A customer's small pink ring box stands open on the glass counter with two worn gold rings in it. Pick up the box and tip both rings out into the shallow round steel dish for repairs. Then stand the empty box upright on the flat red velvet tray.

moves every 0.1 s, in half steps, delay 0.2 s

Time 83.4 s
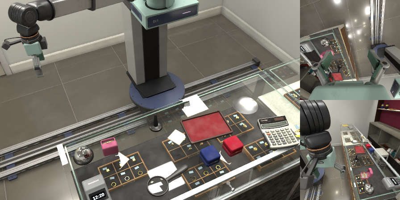C546 R385681476499600497477502597096e399631498

hold
R503502499498502504500
R503504497497502507500
R508508497495504515500
R511512494492506523500
R516516494490508531500
R519520491488508536500
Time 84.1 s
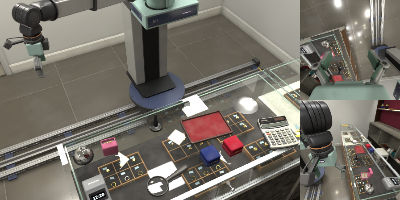C546 R386682475491599495479503598096e403632499

R522522490484508539500
R523522488483506543500
R525522487480504544500
R525522487480502544500
R525522487481498542500
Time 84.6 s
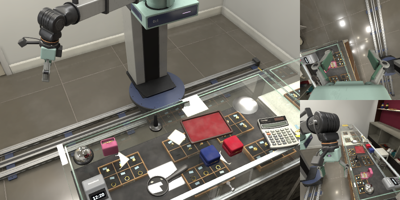C546 R390687473463592485482509598096e423640503

R525524487479496541500
R527524488479494541500
R530524487479492541500
R530524487479488541500
R531524485480484539500
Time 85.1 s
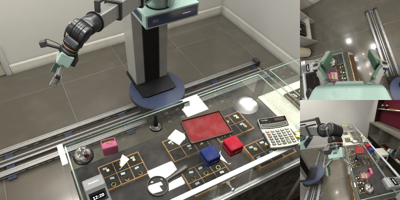C546 R397692470436570470475518595096e441655510

R530524487480482539500
R531524485479480537500
R533526486480476535500
R533526486482474534500
R535526485483470532500
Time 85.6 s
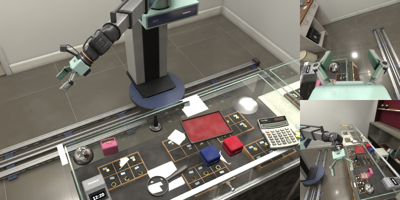C546 R403698467425544450455522587096e453672518

R538528484484468530500
R538530484488466527500
R538530484488464525500
R538530484491462524500
R538530484493460521500
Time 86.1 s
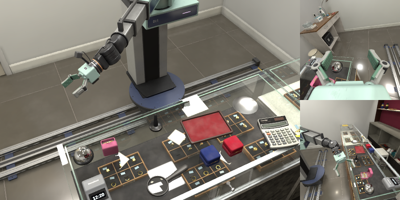C546 R411703464431524431434519573096e457688527

R540530485496458518500
R540530485499456517500
R539534487502454514500
R540534485503454512500
R540532485507456510500
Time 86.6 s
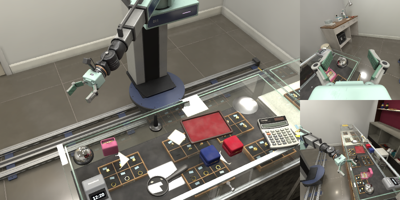C546 R419710461454514413413510548096e454699534

R540532485509456509500
R539534487515456507500
R539534487517456506500
R538534489520458505500
R538534489522460505500
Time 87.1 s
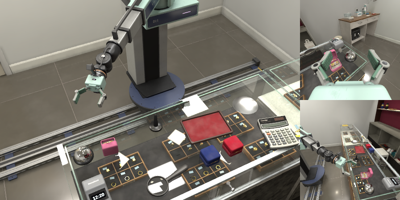C546 R428716458483518403402502517096e447702535

R538532489524460504500
R536532488527462503500
R534532489531464503500
R533532491531466503500
R530528492531470503500
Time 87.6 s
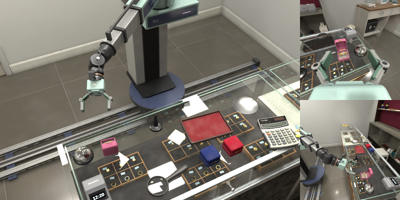C546 R437724455513538408401498486096e441700530

R527524495529476504500
R522518495525480503500
R515514496519486502500
R508508497511492501500
hold
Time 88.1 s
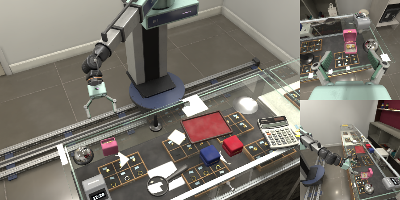C546 R441729454525554420405500470096e438696522

R503502499502498501500
R500500500
R500500500
R500500500500500500480
R496506498
R490516493500502500500
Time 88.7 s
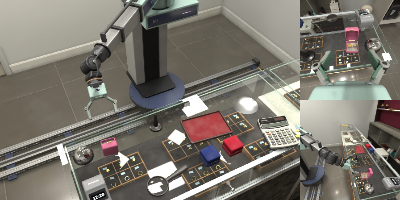C546 R442729454526556421405500468096e437695521

R490538484500504500500
R495560472
R507578461
R513586453
R514584456
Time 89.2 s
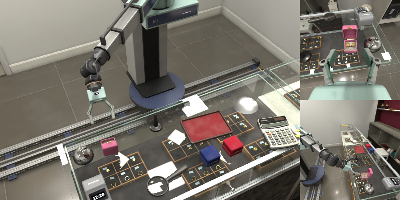C546 R441736451525556421405500470076e437703517

R513572462
R511556472
R507540479
R504528486
hold
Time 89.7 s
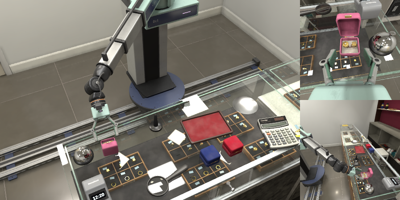C546 R443753442525556421405500470076e439716509

hold
hold
R500500500500500500480
hold
hold
hold
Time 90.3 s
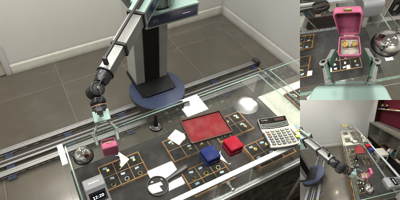C546 R444755441525556421405500470074e439718509

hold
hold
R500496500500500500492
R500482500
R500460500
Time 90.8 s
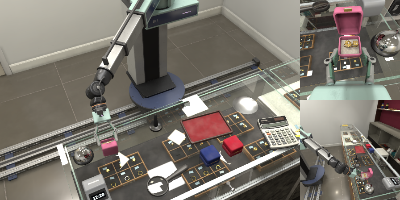C546 R444754441525556421405500470061e439717509

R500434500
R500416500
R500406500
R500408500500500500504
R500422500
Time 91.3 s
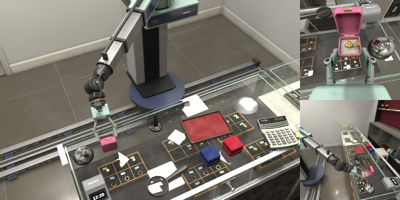C546 R444743441525556421405500470062e439705509

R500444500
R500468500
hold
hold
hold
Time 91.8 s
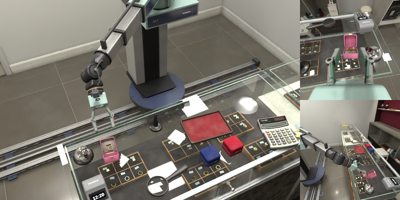C546 R444729441525556421405500470056e439695509

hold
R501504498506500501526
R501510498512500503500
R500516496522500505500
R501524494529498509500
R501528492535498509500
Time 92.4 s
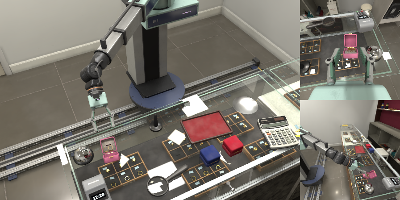C546 R444731441524561424405500470071e439694507

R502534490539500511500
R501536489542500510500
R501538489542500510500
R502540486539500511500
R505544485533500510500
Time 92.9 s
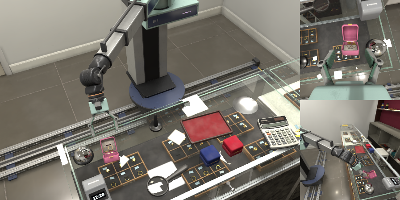C546 R444739438518583447405502469082e442691493

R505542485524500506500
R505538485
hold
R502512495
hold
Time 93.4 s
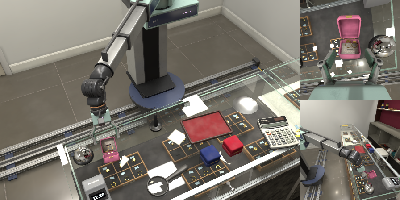C546 R445746435515590459405502470082e444693483

hold
hold
R499500502500500500473
hold
hold
hold
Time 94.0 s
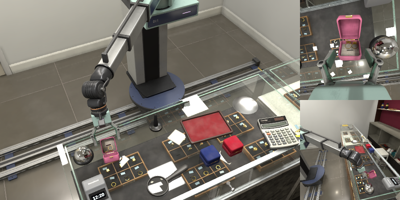C546 R445746435515590459405502470079e444694483

hold
hold
R501498498
R501490498496500500490
R501478498490500498500
R500466500482500496500
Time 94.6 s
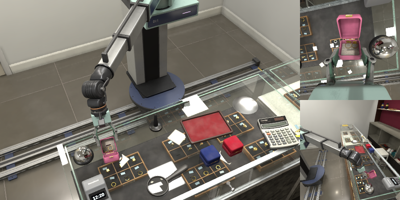C546 R445746435515590458405502470061e444694483

R501458498475500493500
R501454498467500491500
R502452496461500489500
R501452498459500488500
R499454497459500488500
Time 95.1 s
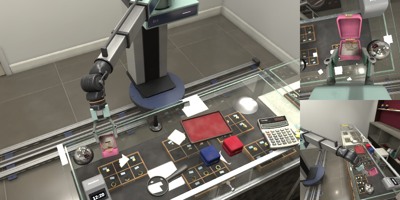C546 R445738435520579442405501469061e442691491

R499460497463500490500
R501466498468500492500
R501474498476500496500
R500482500482500496500
R498490499488500497500
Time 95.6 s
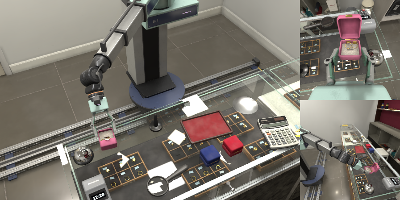C546 R445729434525560424405500469061e440693501

hold
hold
hold
R515498507500498500500
R533496515
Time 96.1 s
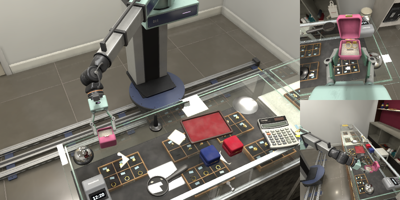C546 R445728434525556421405500469061e440694502

R556494526500494500500
R575492534500492500500
R595492541498490499500
R610490548498488499500
R617492551498486499500
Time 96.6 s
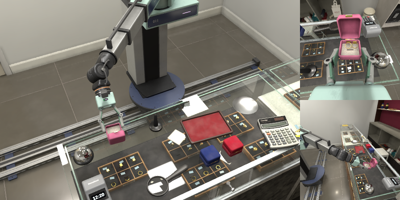C546 R460727441529556422407500464061e449693507

R621492553498486499500
R622494556498486499500
R624494556498486499500
R624494556499486497500
R623496554499486497500
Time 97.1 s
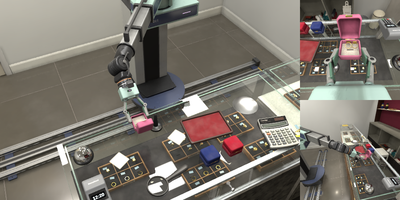C546 R483725451536555425410499456061e468692519

R623498554499486497500
R622498556498486499500
R622498556498486499500
R622500556498486499500
R623502554499486497500
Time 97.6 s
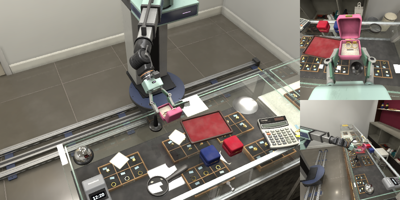C546 R510725463544554428415500447061e487692529

R622502556499486497500
R622502556499486497500
R622504556498486499500
R622506556498486499500
R624508556500486500500
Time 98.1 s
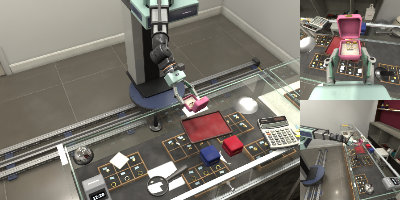C546 R536725475552552432421500439061e506693539

R622510556502488496500
R622512556506492492500
R622514556511496485500
R622516556515500482500
R622520556516502479500
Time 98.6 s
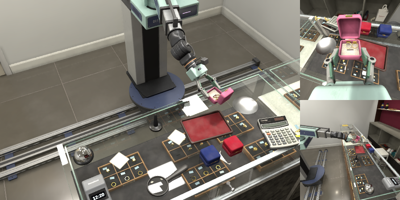C546 R565728489559552438425506434061e525695547

R620524555519502478500
R617532553518502480500
R611536551517500481500
R598540545513500486500
R582540537509498491500
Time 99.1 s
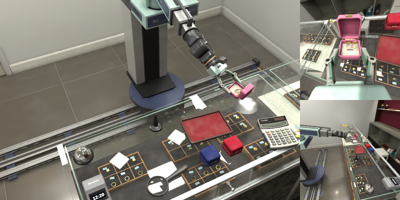C546 R588733499565551443426524437061e543701555

R560536527504496495500
R542530519
R524520511
hold
hold
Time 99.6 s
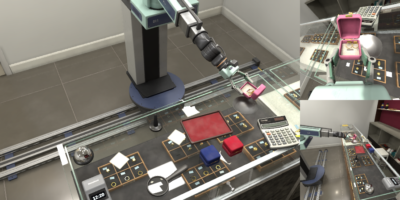C546 R601741505568550446428530437061e552707558

hold
R492498494505504494500
R486498487512510483500
R486498487525520470500
R493498492532526458500
R498498499540532450500
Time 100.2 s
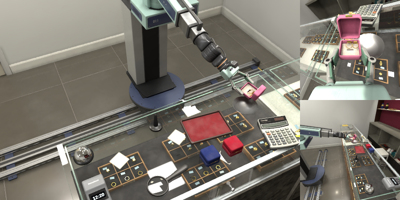C546 R600741504569549446428536441061e550708557

R500498500543532445500
R500498500543532445500
R501498498544528443500
R499500497545528444500
R497500497545524446500
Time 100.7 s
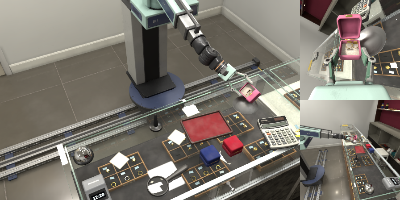C546 R600740504573538443440575473061e548713558

R495498496539520452500
R496498494532516458500
R494496493528514462500
R495494491527514464500
R493488490529512465500
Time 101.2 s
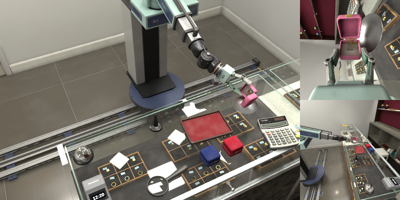C546 R599740503576528441470595507061e546717558

R493482490529510465500
R492478490527510464500
R490474489527510464500
R489474486526508466500
R488474483529508465500
